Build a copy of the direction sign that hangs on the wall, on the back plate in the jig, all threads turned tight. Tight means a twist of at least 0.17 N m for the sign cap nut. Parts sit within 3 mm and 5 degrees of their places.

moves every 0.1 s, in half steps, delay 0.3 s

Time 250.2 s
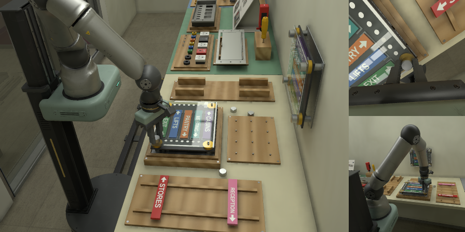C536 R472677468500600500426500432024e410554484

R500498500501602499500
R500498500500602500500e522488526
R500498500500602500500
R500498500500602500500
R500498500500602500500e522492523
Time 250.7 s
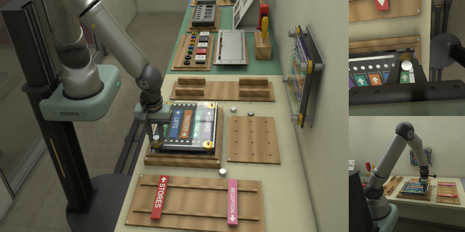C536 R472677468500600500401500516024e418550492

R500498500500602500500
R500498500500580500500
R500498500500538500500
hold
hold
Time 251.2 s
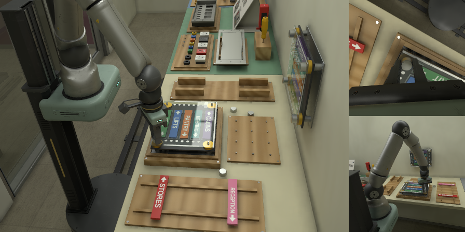C536 R473677468500600500459500591024e424548499

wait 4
R500496500
hold
hold
R500496500500500500510
R500498500500500500509
hold
hold
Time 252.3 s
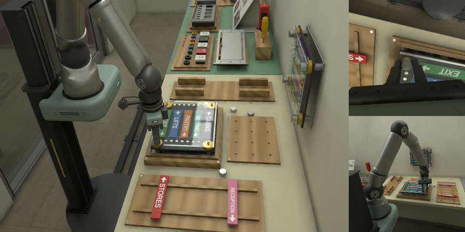C536 R473677468500600500485500599024e426547500

R499500501500476500500
R499500501500434500500e482504484
R500500500500406500500
R499500499500398500500
R500500500500398500500e475510471
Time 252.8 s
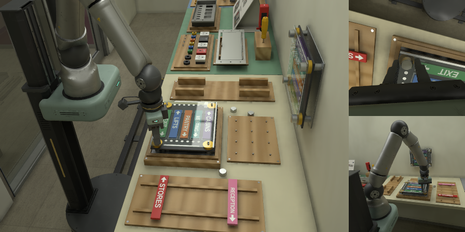C536 R473676468500600500482500598033e425547500

R500500500500398500500
R500500500500398500500
R500502500500396500500e473514470
R500502500500396500500
R500500500500398500500e472516469
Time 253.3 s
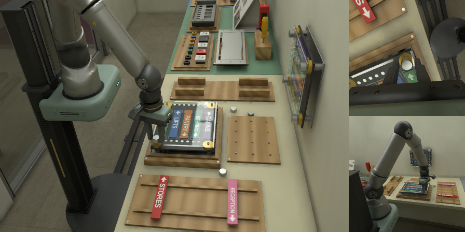C536 R472676468500600500407500538033e418549493

R500500500500398500500
R499500499500398500500
R500500500500398500500e469522469
R500500500500398500500
R500500500500398500500e470528467
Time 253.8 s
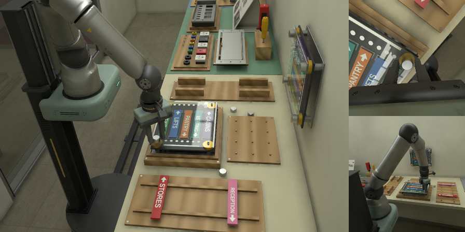C536 R472676468500600500419500442033e411553485

R501500501500398500500
R500502500500398500500e473530467
R500502500500398500500
R500500500500398500500e473532470
R500500500499396499500
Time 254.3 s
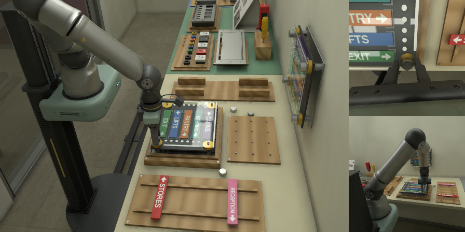C536 R472676468500600500504500400033e403560476

R499500499499396499500e475536471
R500500500500398500500
R500500500500398500500e480538474
R500502500500398500500
R500502500500398500500e482538478
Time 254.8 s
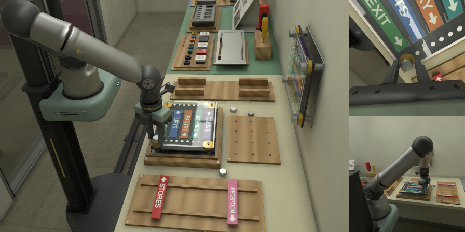C536 R472676468500600500586500450033e395570468

R500500500500398500500
R500500500500396500500e485536481
R500500500499396499500
R500500500499422499500e491526486
R500500500500464500500
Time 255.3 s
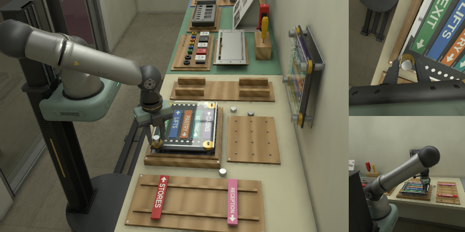C536 R472676468500600501590500545033e390580462

hold
hold
R500500500500500500467
hold
hold
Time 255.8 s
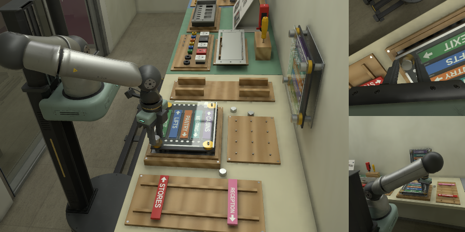C536 R472676468500600500552500586033e388586458

hold
R500500500500524500500
R500500500500566500500
R500500500500594500500e512470516
R500500500500602500500
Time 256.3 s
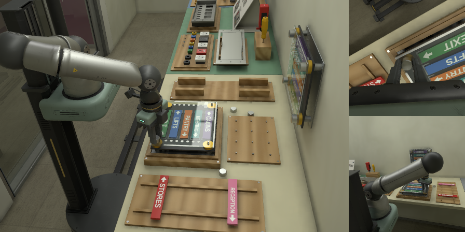C536 R472676468500600500554499584024e388586458

R500500500500604500500e515466519
R500500500500604500500
R500500500500602500500e518466522
R500500500500602500500
R500500500500602500500
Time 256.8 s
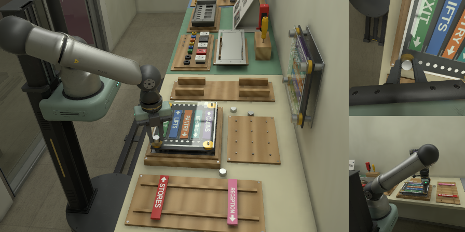C536 R472676468500600500598500519024e391577463

R500500500501602501500e522466526
R500500500500604500500
R500500500500604500500e524468527
R500500500501602501500
R500500500500602500500
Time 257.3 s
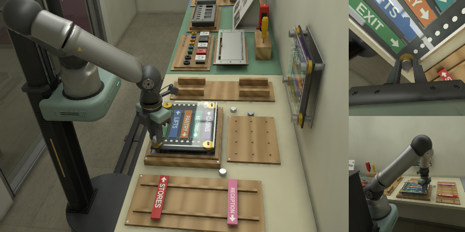C536 R472676468500600500562500421024e397567470

R500500500500604500500e527472530
R500500500500604500500
R500498500500602500500
R500498500500602500500e525480529
R500498500500602500500
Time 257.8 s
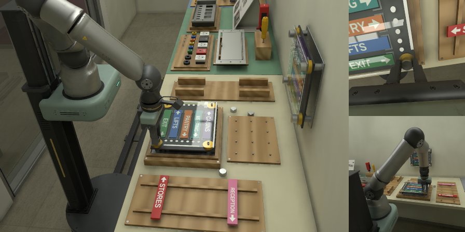C536 R472677468500600500467500406024e405558478

R500498500501602499500
R500498500501602499500
R500498500500604500500e524486527
R500498500500604500500
R500498500500602500500
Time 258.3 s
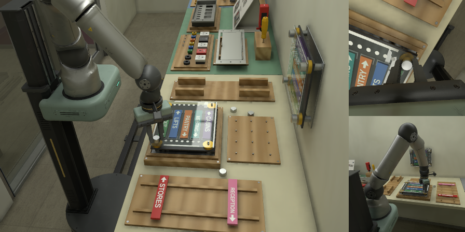C536 R472677468500600500403500476024e413552487

R500498500500602500500
R500498500500602500500e521492525
R500498500500602500500
R500498500500602500500
R500498500500578500500
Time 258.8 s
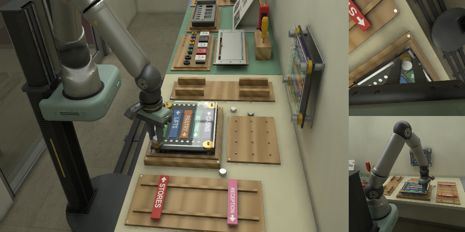C536 R472677468500600500421500561024e420549495

R500498500500536500500
R500498500500508500500
hold
R500498500500500500500
R500498500500500500510
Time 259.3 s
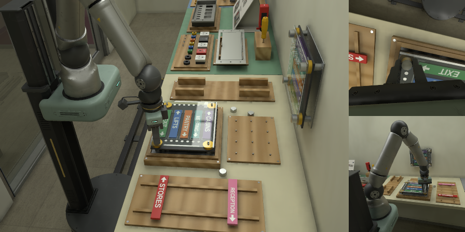C536 R472677468500600500485500599024e425547500

hold
hold
hold
R500502500500476500500e491502489
R500502500500434500500
R500500500500406500500
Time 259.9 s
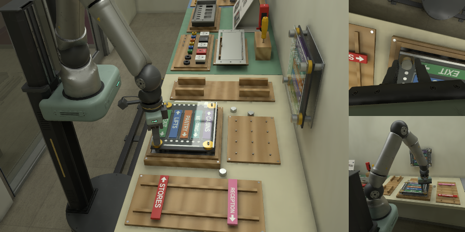C536 R472676468500600500485500599034e425547500

R500500500500398500500e475508474
R499500501500398500500
R500500500500398500500e473510473
R500500500500396500500
R499500499500398500500
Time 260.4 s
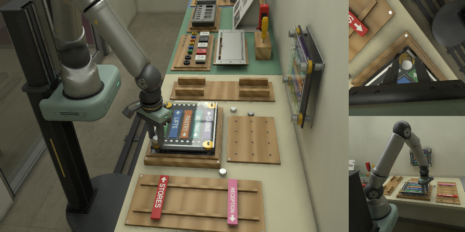C536 R472677468500600500423500563034e421548496

R500500500500398500500e473516470
R501502501500396500500
R500500500500398500500e470518467
R500500500500398500500
R499500499500398500500e472522469
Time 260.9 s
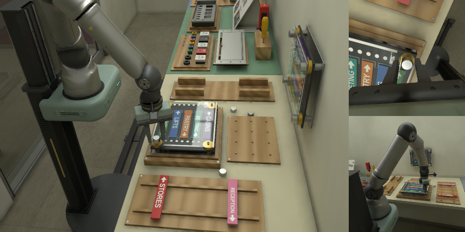C536 R472676468500600500405500469034e414552488

R500500500500398500500
R500500500500398500500e473528467
R501502501500398500500
R500502500499398499500e473532467
R500500500499398499500
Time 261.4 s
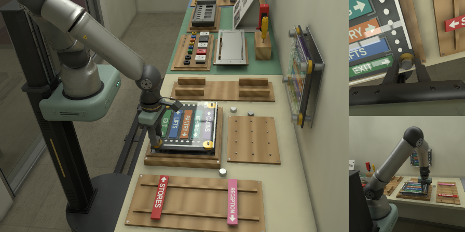C536 R472676468500600500475500403034e406557479

R499500499500398500500e473534470
R500500500499396501500
R500500500500396500500e477538471
R501500501500398500500
R500502500500398500500e480538474
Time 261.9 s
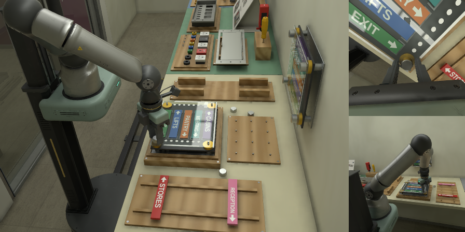C536 R472676468500600500567500426034e398566471

R500500500500398500500
R499500499500398500500e482536478
R500500500499398499500
R501502501500398500500e485536481
R500500500500396500500
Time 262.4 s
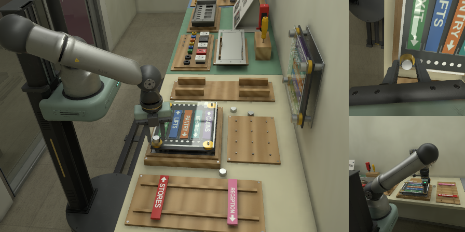C536 R472676468500600500599500517034e392576463

R500500500500420500500
R499500501500464500500e495514493
R501502501500492500500
hold
R500500500500500500466
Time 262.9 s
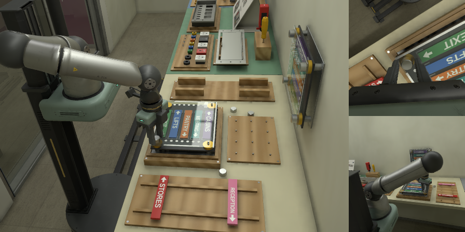C536 R472676468500600500552500585034e388585459

hold
hold
hold
R500500500500524500500
R500500500500566500500
R500500500500594500500e509470514
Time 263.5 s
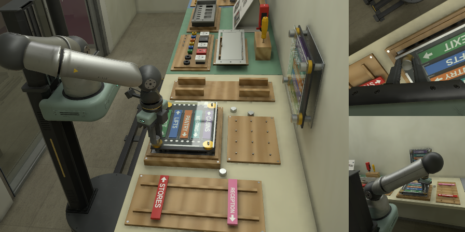C536 R472677468500600500551500586024e388586458

R500500500500602500500
R500498500500604500500e512466519
R500498500500604500500
R500498500500604500500
R500498500500602500500e517466523
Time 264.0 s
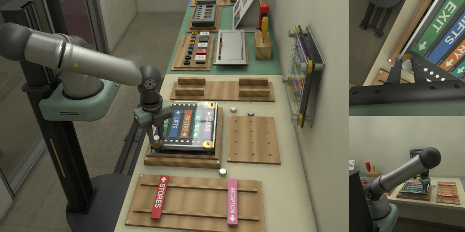C536 R472677468500600500588500548024e391579461

R500498500500602500500
R500498500500604500500e522464526
R500498500500604500500
R500498500500602500500e524466530
R500498500500602500500
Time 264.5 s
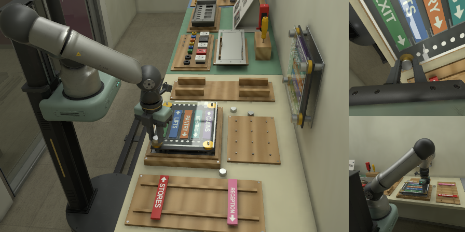C536 R472677468500600500582500443024e396570468

R500498500500602500500e527470530
R500498500500602500500
R500498500500604500500
R500498500501604501500e527476530
R500498500501602501500
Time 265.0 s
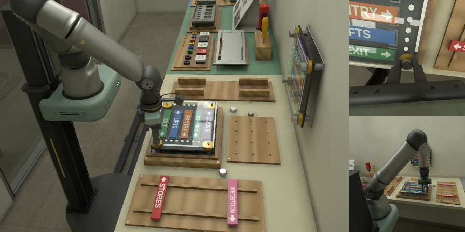C536 R472677468500600500497500400024e403560476

R500498500500602500500e527480530
R500498500500602500500
R500498500500602500500
R500498500500602500500e525484529
R500498500500604500500
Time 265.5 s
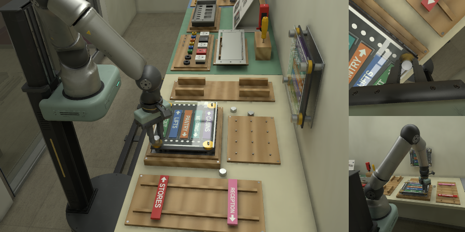C536 R472677468500600500414500448024e411554485

R500498500500604500500
R500498500500602500500e521490525
R500498500500602500500
R500498500500602500500
R500498500500602500500e521492525
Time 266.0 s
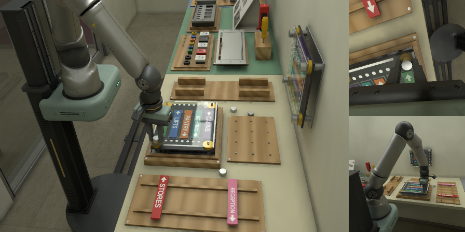C536 R472677468500600500410500544024e419549493

R500498500500578500500
R500498500500536500500
hold
hold
R500498500500500500510
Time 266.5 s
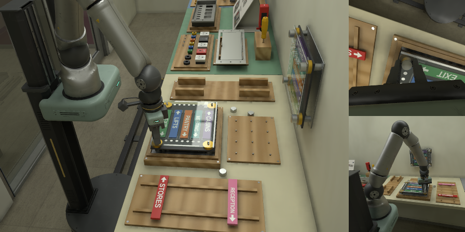C536 R472677468501600500481500598024e424547499

hold
hold
hold
R500500500500492500500
R500500500500456500500
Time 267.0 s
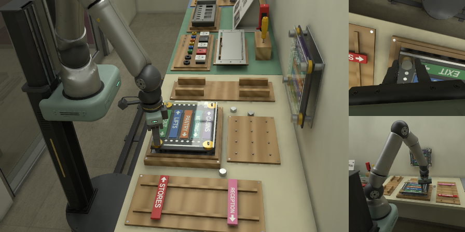C536 R472677468501600500485500599034e425547499

R500500500500416500500
R499502499500400500500e476508473
R500502500500398500500
R500500500499398501500e473510473
R500500500499398501500
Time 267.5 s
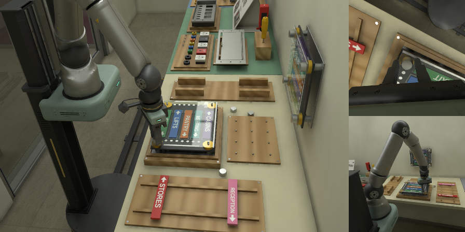C536 R473676468501600500453500588034e423548498

R499500499500398500500
R500500500500398500500e470514470
R500500503500398500500
R500500500500398500500
R500500500500396500500e472522466
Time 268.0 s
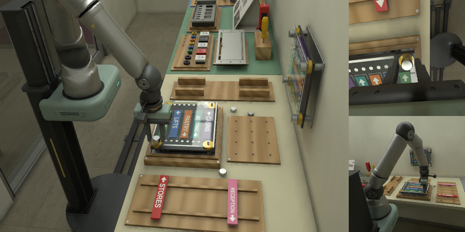C536 R472677468500600500400500508034e416551490

R500500500500396500500
R500500500500398500500
R500500500500398500500e473528467
R499502499499398501500
R499502499499398501500e473532467
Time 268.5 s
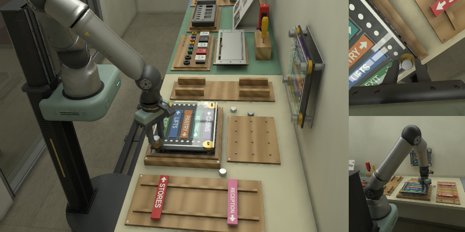C536 R472676468501600500439500421034e407556481

R501500501500398500500
R500500500500398500500e472534469
R500500500500398500500
R500500500500396500500
R500500500500398500500e479538473
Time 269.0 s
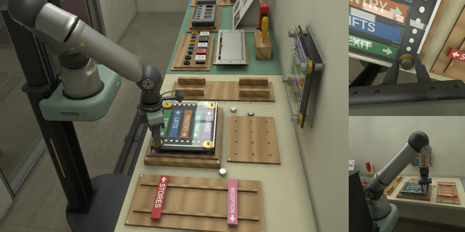C536 R472677468500600500533500406034e400564473

R500500500500398500500
R500500500500398500500e481538477
R500502500500398500500
R500502500500398500500e485536478
R500500500500398500500
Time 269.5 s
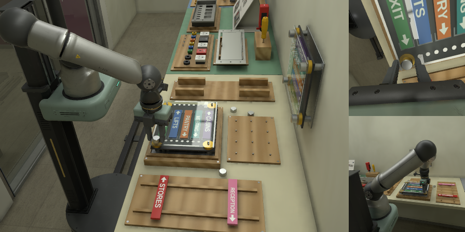C536 R472676468500600500597500477034e393574465

R500500500500396500500e486534482
R500500500499404499500
R500500500499442499500
R500500500500480500500
hold
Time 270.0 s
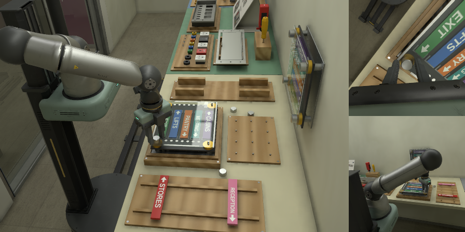C536 R472677468500600500572500569034e389584459

R500500500500502500466
hold
R500500500500500500500
hold
R500500500500508500500
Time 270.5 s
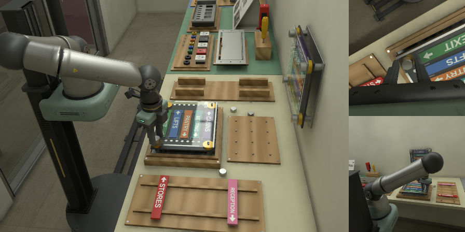C536 R472677468500600500552500586024e388586459

R500500500500544500500e504492504
R500500500500584500500
R500500500500600500500e513470515
R500500500500602500500
R500500500500602500500
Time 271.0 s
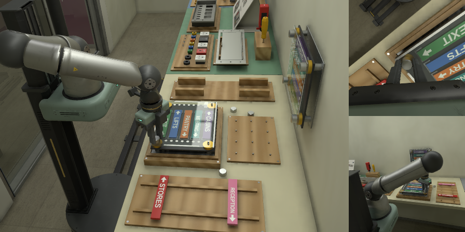C536 R472677468500600500571500571024e388585459

R500500500500604500500e517466520
R500500500500604500500
R500500500500602500500
R500500500500602500500e518466525
R500500500500604500500
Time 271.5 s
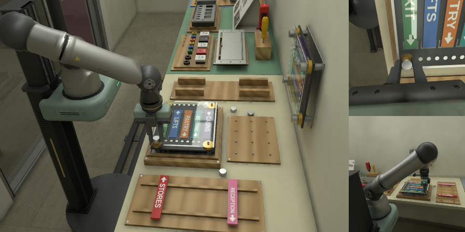C536 R472677468500600500598500479024e393575464

R500500500500604500500
R500500500500602500500e522468526
R500500500500602500500
R500500500500602500500
R500500500500604500500e526474531
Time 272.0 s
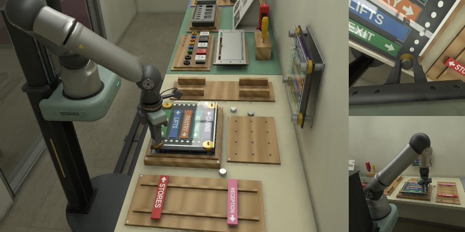C536 R472677468500600500536500407024e399565472

R500500500500604500500
R500500500500602500500
R500500500500602500500e527478530
R500500500500602500500
R500500500500602500500
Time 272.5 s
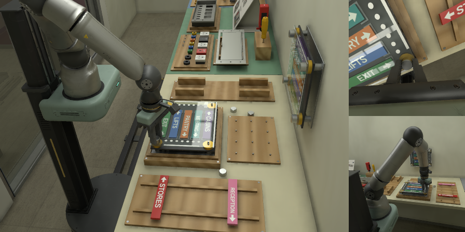C536 R472677468500600500441500419024e406557480

R500500500500602500500e525484526
R500500500500604500500
R500500500500604500500
R500500500500602500500e522488526
R500500500500602500500
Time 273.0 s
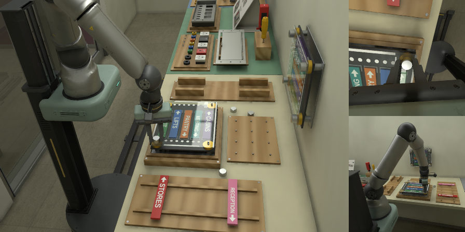C536 R472677468500600500400500506024e414552488

R500500500500602500500
R500498500500602500500e521492525
R500498500500596500500
R500498500500558500500
R500498500500518500500
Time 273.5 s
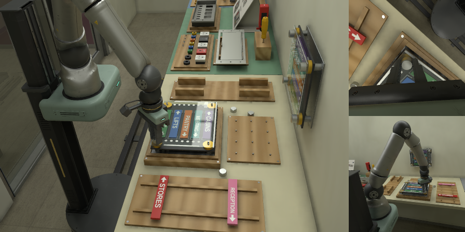C536 R472677468500600500451500587024e422548496

hold
hold
R500498500500500500510
R500500500
hold
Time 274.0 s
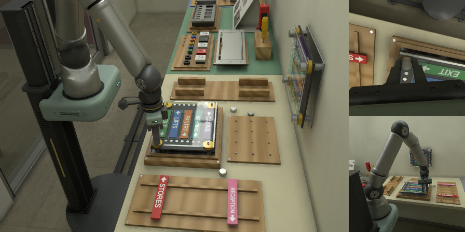C536 R472677468500600500485500599024e424548499

hold
R500500500500476500500
R500500500500434500500
R500500500500406500500e476506476
R500500500500398500500
R500500500500398500500e473510473
